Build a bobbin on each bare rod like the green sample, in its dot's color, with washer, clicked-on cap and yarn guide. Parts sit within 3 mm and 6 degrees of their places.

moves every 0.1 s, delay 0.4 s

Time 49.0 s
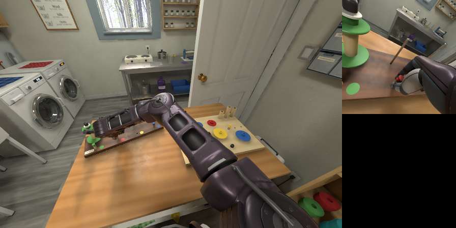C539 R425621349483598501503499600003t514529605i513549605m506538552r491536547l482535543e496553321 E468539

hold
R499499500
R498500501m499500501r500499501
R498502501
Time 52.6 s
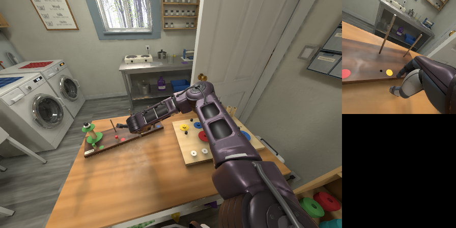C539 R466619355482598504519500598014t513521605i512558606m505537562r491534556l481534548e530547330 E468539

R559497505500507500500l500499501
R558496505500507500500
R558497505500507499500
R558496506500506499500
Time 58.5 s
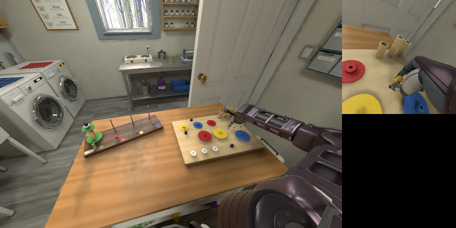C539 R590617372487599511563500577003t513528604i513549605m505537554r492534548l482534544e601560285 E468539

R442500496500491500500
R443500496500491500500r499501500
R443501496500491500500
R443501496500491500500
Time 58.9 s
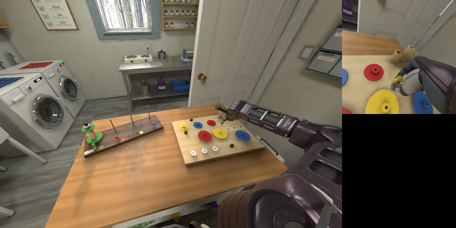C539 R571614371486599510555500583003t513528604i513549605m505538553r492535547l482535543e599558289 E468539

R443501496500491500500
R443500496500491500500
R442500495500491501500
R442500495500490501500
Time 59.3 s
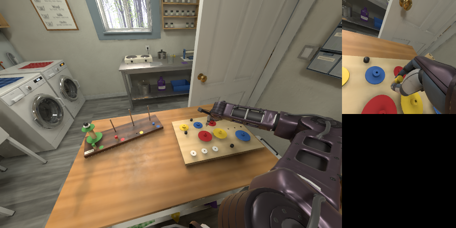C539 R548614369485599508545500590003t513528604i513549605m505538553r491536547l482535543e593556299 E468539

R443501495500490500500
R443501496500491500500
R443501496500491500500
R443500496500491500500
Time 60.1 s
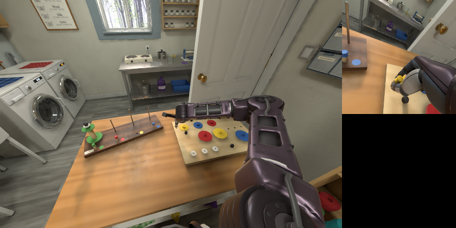C539 R503615366484599504520500598003t513528604i513549605m505538553r491536547l482535543e568553321 E468539

R444500495500491501500
R444500495500491500500
R445500495501491500500
R451501496501492500500
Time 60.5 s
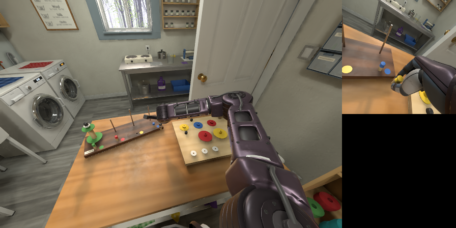C539 R480616365483599501508500600003t513528604i513549605m505538553r491536547l482535543e550554328 E468539

R462502496500494501500
R473502497500496501500
R481503498501497501500
R487504498501498500500
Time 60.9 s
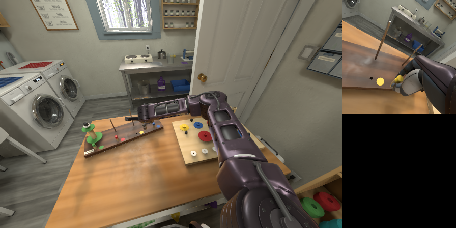C539 R461616363483599499497500600003t513528604i513549605m505538553r491536547l482535543e537556330 E468539

R493504498
R498503499
R500501499
hold
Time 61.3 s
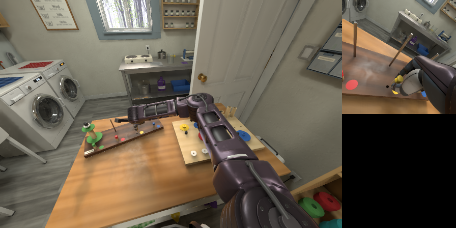C539 R450618363483598498491500600003t513528604i513549605m505538553r491536547l482535543e526558330 E468539

hold
hold
hold
Re494474500
R501499498
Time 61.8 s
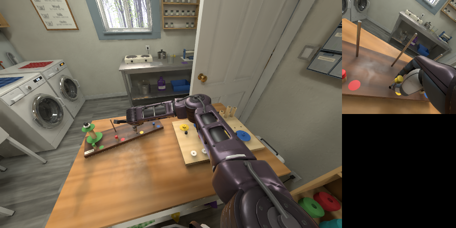C539 R449619363483599499491500600003t513528604i513549605m505538553r491536547l482535543e524559329 E468539

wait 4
R499501499
R499504499
R500505499
R500505499
R500504499
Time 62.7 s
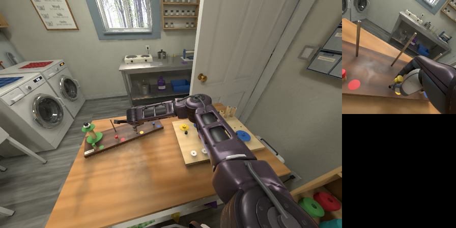C539 R449619363483599499491500600003t513528604i513549605m505538553r491536547l482535543e525559329 E468539

R500504499
R500504499
R499504499
R499504499
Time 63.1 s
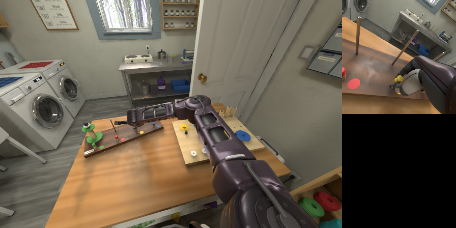C539 R449621363483599499491500600003t513528604i513549605m505538553r491536547l482535543e524560329 E468539

R500505499
R500505499
R500505499
hold
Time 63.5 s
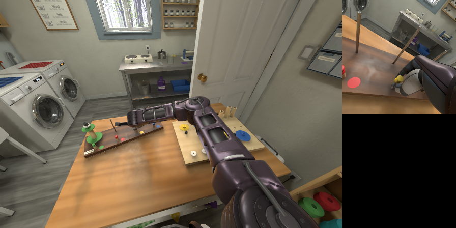C539 R449623363483599499491500600003t513528604i513549605m505538553r491536547l482535543e524561329 E468539

hold
hold
Rt501509497i501491497
Rt500503499i500497499
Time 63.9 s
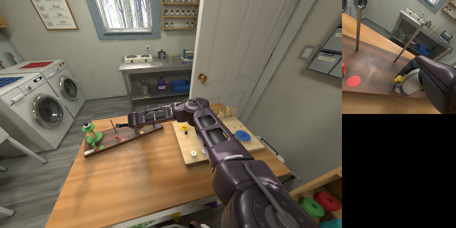C539 R450625363483599499491500600003t513528604i513549605m505538553r491536547l482535543e524562329 E468539

Rt500499500i500501500
Rt500497500i500503500
Rt500497500i499503500
hold
Rt500499500i499503500m500500502r500500501l500500501
Ri500502500m500499505r500499504l500500503
R501498498t500497500i500504500m500499504r500499503l500499503
R508493498m500499506r500499505l501498505
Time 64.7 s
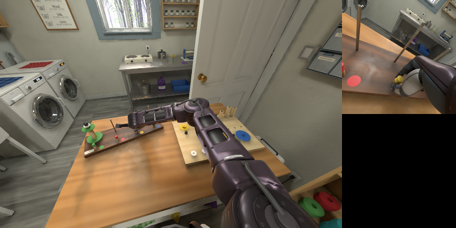C539 R449625363483599499491500600008t513525604i513552606m505538553r491536547l482535543e524562329 E468539

R518488498500500501500t500496500i500504500m500500503r500499504l500499503
R535488497500499502500m500501503r500499504
R549491495499499503500m500500502r500500502l500500501e552491499
R558494495499500503500
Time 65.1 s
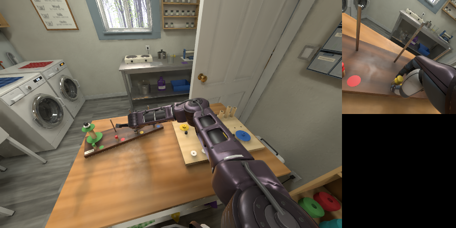C539 R450625363483599499491500600011t512523604i513556606m505537557r491535551l481534546e525562329 E468539

R560495495499500503500r500500501l501500501
R560497495500500502500m500500501
R560497495500500502500m500500501
R560498495499500503500l500499501
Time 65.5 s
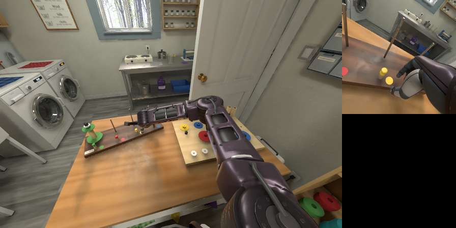C539 R465620362480598498490500600016t512520604i513559606m506537561r491534555l481533549e544559329 E468539

R560498495499500503500
R561497495499500503500
R561497495500500502500
R560497495500500502500
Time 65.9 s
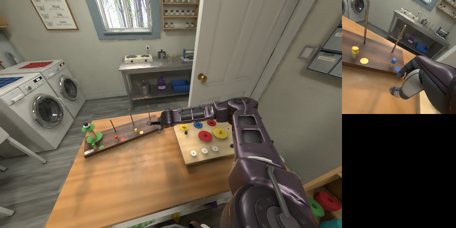C539 R489619360476597498491500600016t512520604i513559606m506537562r491534555l482534549e568558320 E468539

R559497495500500503500
R560497496499500503500
R560498496499500503500
R556499497500500502500
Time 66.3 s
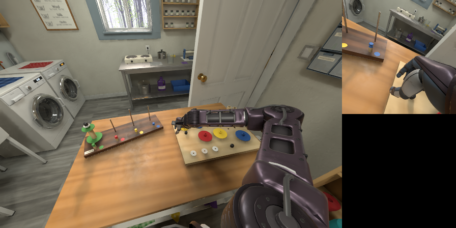C539 R514618358472596498491500600016t512520604i513559606m506537562r491534556l482533550e588557305 E468539

R551500497500500502500
R539501497500500502500
R527504498
R513505499
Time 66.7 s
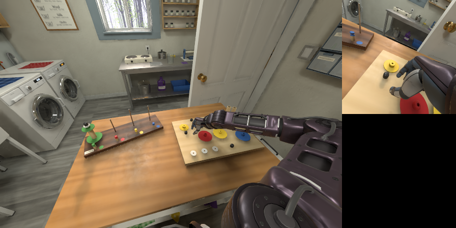C539 R538617357468595497490500600016t512520604i513559606m506537562r491534556l482533550e600554288 E468539

R504505500
hold
hold
hold
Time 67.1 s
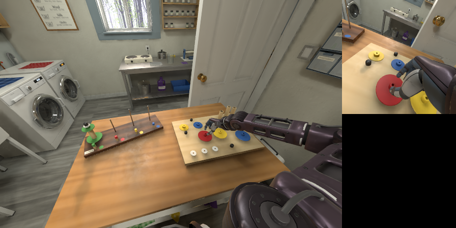C539 R552618356466594497491500600016t512520604i513559606m506537562r491534556l482533550e603552281 E468539

hold
hold
R498500500
R497500500
hold
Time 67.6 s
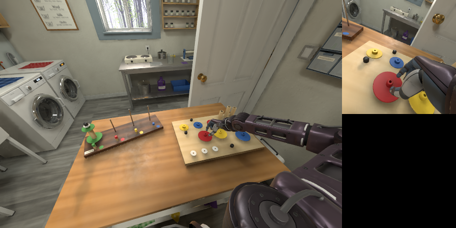C539 R553619356466594497491500600016t512520604i513559606m506537562r491534556l482533550e603552282 E468539

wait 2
R494503499
R490507499t500504500i500494500
R490510499
R494511499t500504500i500493499
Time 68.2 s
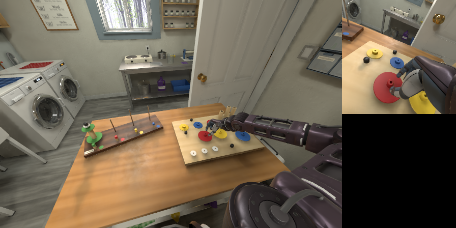C539 R553619356466594497491500600016t512520604i513559606m506537562r491534556l482533550e603553282 E468539

R498508499t500504500i500493499
R499504499i501494500
Rt500504500i500499500
Rt500504499i500496499
